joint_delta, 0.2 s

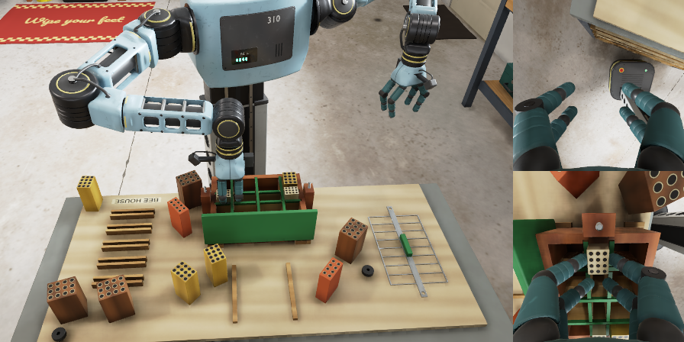R joints 82 55 -95 126 -99 85 89, 368 -167 958, -2 -1 -100, -95 30 2, 23, tips 19 -20 131, 19 19 131, -19 13 129, -19 -14 129. L joints 35 114 -39 141 -78 74 -55, 292 350 1038, 0 0 -100, 0 -100 0, 59, tips 19 38 131, 19 -38 131, -19 -38 131, -19 38 131. Torso joints 756. Base. Camera 1057 -367 1681, -69 27 -67, 36 93 0

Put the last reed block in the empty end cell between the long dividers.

R521506519512526524516504t500497500i500503500m500504500r500496500 L500501499500500499500501t500500500i500499500m500499500r500500500 B500500500
